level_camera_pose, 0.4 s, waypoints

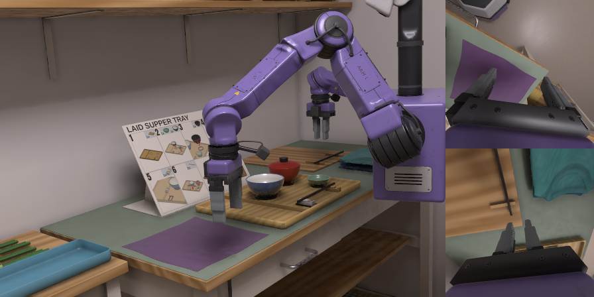R 341 377 1985, -1 100 -1, 77 0 -64, 24. L -14 381 1181, 0 100 0, -37 0 -93, 94. Base. Camera 1304, -1 20 98, 100 7 0
R585594746499600499577500436024 L497595545500600500463500407094 B500500500

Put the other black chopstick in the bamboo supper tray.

R595602769500600500577500436024
